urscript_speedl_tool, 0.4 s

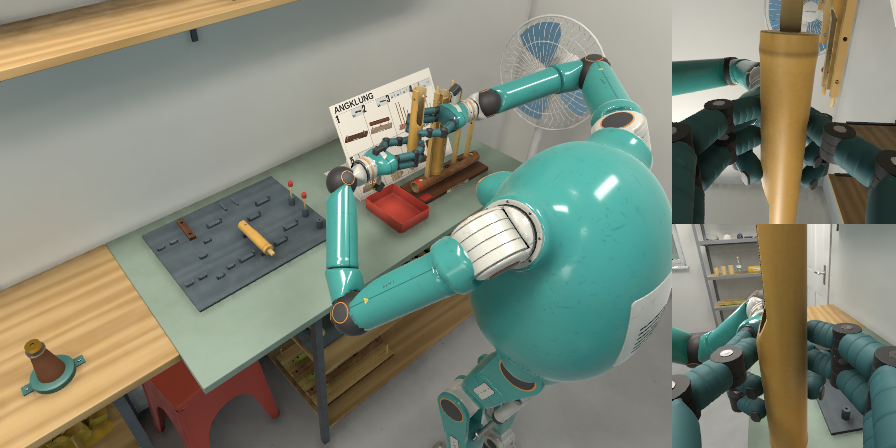R 185 629 1065, -86 0 -52, -52 1 86, 28, tips 0 -24 145, 12 21 147, -12 21 146. L 176 669 1056, 76 0 65, -65 0 76, 28, tips 0 23 145, 12 -22 146, -12 -22 146. Base. Camera 961, -1 66 75, 100 2 0

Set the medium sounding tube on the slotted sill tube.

speedl(in_tool([0.000, 0.000, 0.000, 0.00, 0.00, 0.00]), a=5) # right
rq_move(229) # right
set_thumb([0.000, 0.000, 0.000]) # right
set_index([0.000, 0.000, 0.000]) # right
set_middle([0.000, 0.000, 0.000]) # right
speedl(in_tool([0.000, 0.000, 0.000, 0.00, 0.00, 0.00]), a=5) # left
rq_move(197) # left
set_thumb([0.000, 0.054, 0.018]) # left
set_index([0.000, -0.047, 0.015]) # left
set_middle([0.000, -0.050, 0.017]) # left
set_base([0.000, 0.000, 0.000])
